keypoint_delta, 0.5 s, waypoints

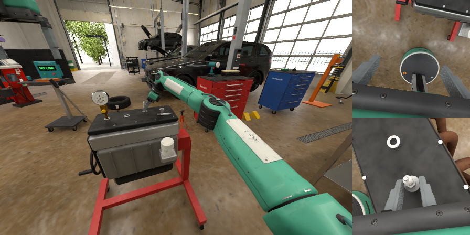R -193 292 681, -57 82 -3, -5 0 100, 28. L -401 0 364, 0 100 0, 95 0 32, 110. Camera 336, 0 47 88, 100 0 0

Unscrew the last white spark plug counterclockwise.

R496495459489500570548500574 L502500501499500499499499499
